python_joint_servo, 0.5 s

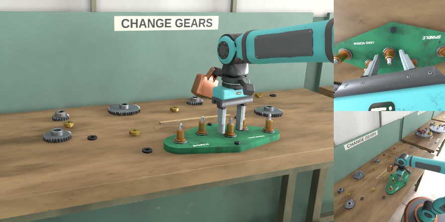R joints 2 -22 123 0 79 -2, 427 -12 45, 0 0 -100, 0 100 0, 54. Base. Camera -344 660 408, 82 -49 -30, -51 -86 2
arm.servo_j([0.031, -0.387, 2.147, -0.003, 1.380, -0.034])
arm.gripper.move(0.054)
base.move(0.000, 0.000, 0.000)

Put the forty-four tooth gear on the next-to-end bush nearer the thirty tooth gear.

arm.servo_j([0.031, -0.389, 2.120, -0.003, 1.411, -0.042])
